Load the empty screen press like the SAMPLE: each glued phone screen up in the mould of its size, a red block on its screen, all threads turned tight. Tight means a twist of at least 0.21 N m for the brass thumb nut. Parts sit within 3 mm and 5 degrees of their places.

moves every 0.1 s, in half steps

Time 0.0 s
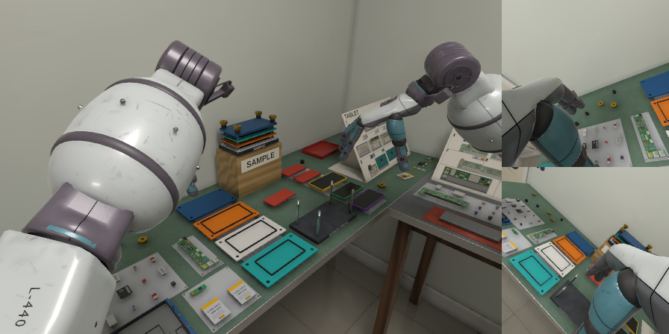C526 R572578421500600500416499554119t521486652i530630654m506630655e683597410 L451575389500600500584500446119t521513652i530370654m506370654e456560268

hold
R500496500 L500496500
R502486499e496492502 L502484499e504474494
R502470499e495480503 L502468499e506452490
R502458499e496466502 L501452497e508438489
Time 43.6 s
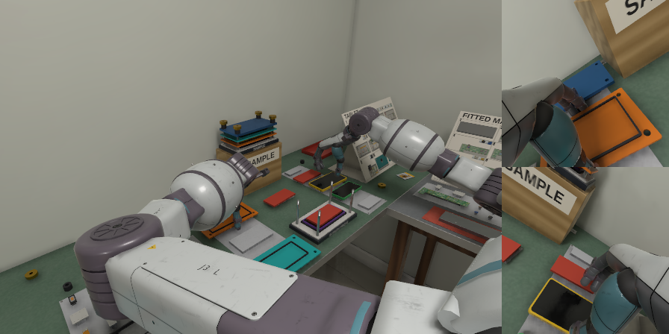C526 R574634521500600500439500579065t521515653i534600655m509601655e669610424 L473650461500600501565501424105t522505653i534380654m509378654e452576332

Lt500495502i500501501
Lt500488503i500505502m500504501
L500498500t500482503i500509502m500508501
L500488500
L500478500t500485501i499509501
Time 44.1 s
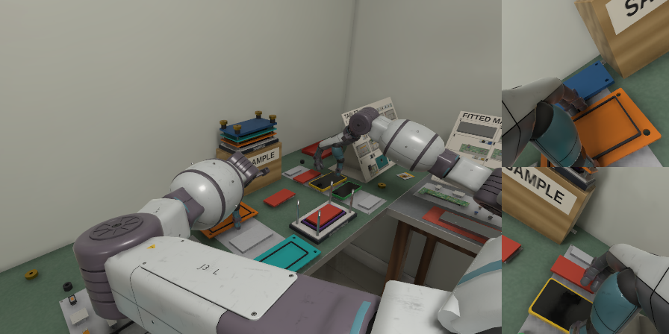C526 R574634521500600500439500579065t521515653i534600655m509601655e669610424 L473649461500600500565500424103t521503654i534379655m509379655e452576332

L507464501
L520456499
L547450496t501484502
L572452493
L591450490
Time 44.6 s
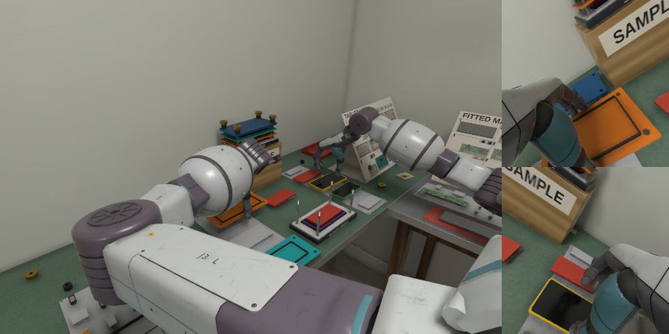C526 R574634521500600500439500579065t521515653i534600655m509601655e669610424 L484637460500600501565500424103t521503654i533380655m509379655e452571334

L597446489
L597438489
L597436487
L598438486
L600444485
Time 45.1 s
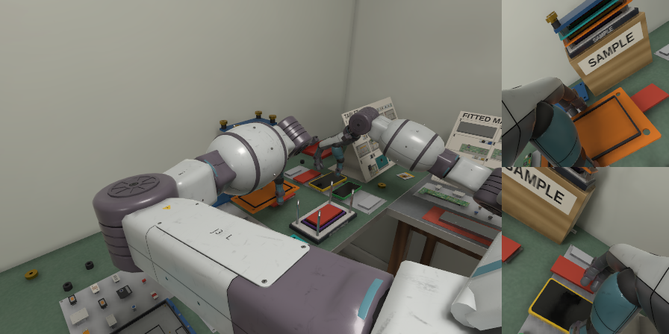C526 R574634521500600500439500579065t521515653i534600655m509601655e669610424 L510622456500600501566501424103t522503654i533380655m509379655e457565341

L606456484e537488542
L608470483
L610490483
L608504483
L599518483
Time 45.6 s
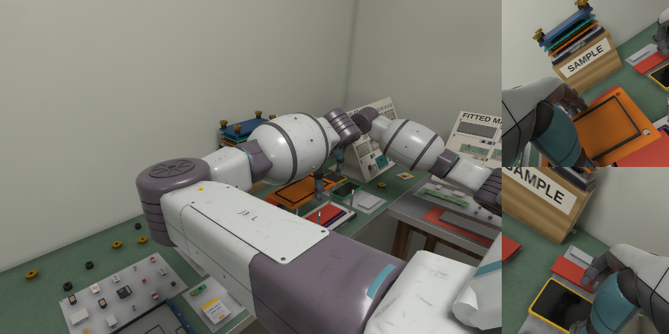C526 R574634521500600500439500579065t521515653i534600655m509601655e669610424 L538618452500600501565500424103t522503654i533380655m509379655e468563353

L583522487
R500500500 L556518492
L534512496
L514506497
hold
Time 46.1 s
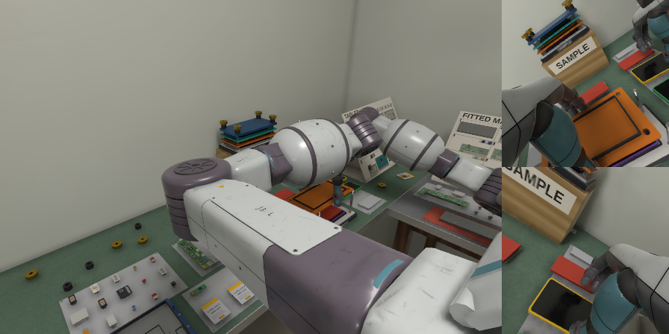C526 R574634521500600500439500579065t521515653i534600655m509601655e669610424 L549622450500600500565500424103t522503654i533380655m509379655e475566358

hold
hold
hold
R500506500t500497500i500503500m500503500 L508500507501500502500e510506506
R502512499t500494500i500507500m500506500 L516500514
R502518499 L526502520499498503500
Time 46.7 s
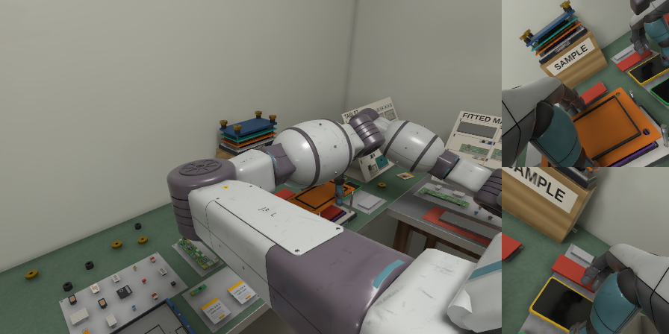C526 R574636521500600500439500579073t521511653i534605655m509605655e669611424 L551622452499600500566501424103t522503654i533380655m509379655e477567360

R503518501 L528500524
R503520501 L523502520
R502520499 L513504512501500502500
R501524497 L506508504
R499526498 L503508501
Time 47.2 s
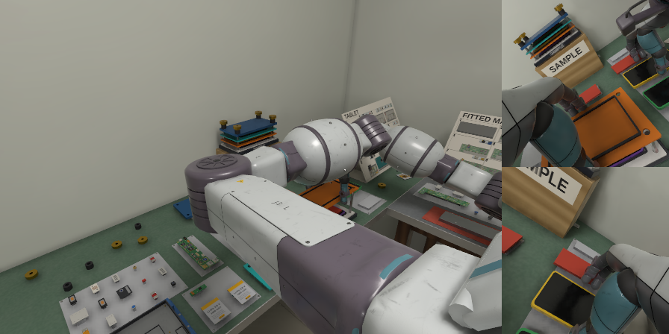C526 R574642521500600500439500579077t521510653i534607655m509607655e670613423 L556624456498600500566502425103t522503654i533380655m509379655e483567364

R500524500 L500510500
R502520499 L500510500
R502512499 L500510500
L500508500
L499510498
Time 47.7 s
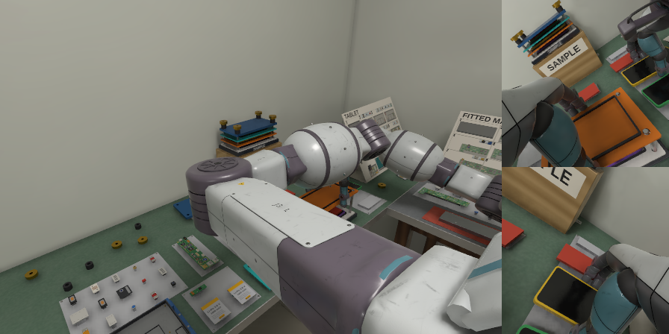C526 R574645521500600500439500579077t521510653i534607655m509607655e670614422 L556627456498600500566502425103t522503654i533380655m509379655e484568363

L499514498
L500528500
L500540500t499484502i500508501
L500550500e506532495
L500548500
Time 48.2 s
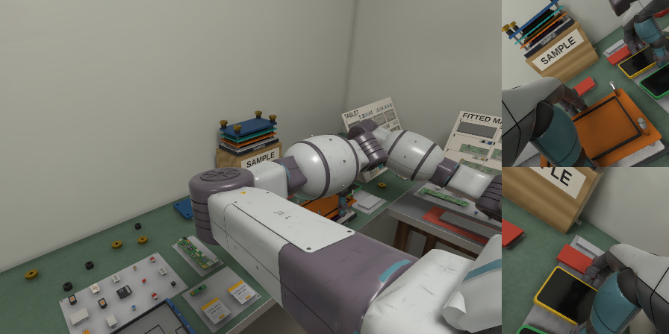C526 R574645521500600500439500579077t521510653i534607655m509607655e670614422 L556636456498600500566501425103t521503654i534380655m509379655e484573363

R500500500 L500540500
L500528500
L500520500
L500516500
L500510500
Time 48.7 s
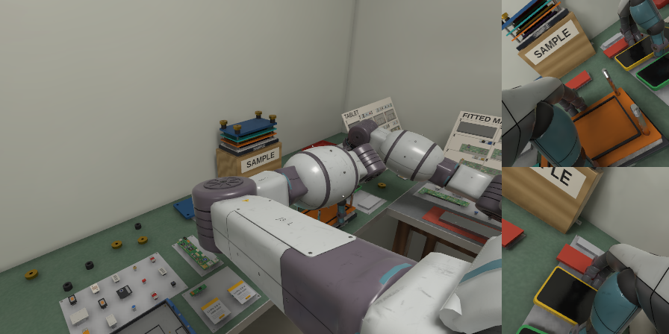C526 R574645521500600500439500579077t521510653i534607655m509607655e670614422 L556643456498600500566502425103t521503654i534380655m509379655e485577362

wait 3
Rt500506500i500497500m500496500 Lt500492501i500504501m500504500
Rt500507500i500495500m500495500 L500502500500498500500t501500500i500500501m500501500
R500498500i500495500m500499500 Lt500501500i500499500m500499500
R500496500i500499500m500498500 L500500500
R500486500t501512500i499496500m500495499 L500490500t500500501i500499499m500499500
